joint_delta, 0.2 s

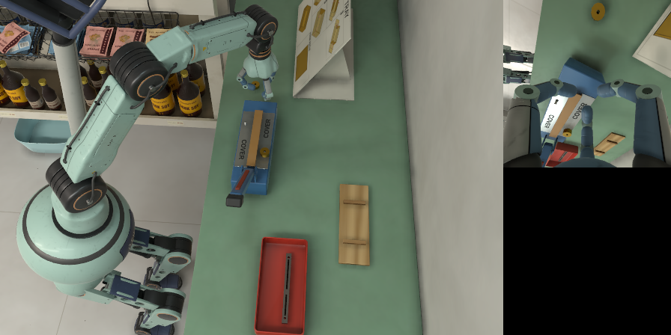R joints -42 24 74 -9 73 49, 417 357 124, 1 -2 -100, 100 -9 1, 34, tips 0 -25 133, 22 12 133, -21 12 132. Torso joints 144. Base. Camera 512 -677 1334, -7 53 -84, 100 8 -4

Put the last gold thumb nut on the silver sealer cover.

R478535477502490243501t500499500i500500500m500500500
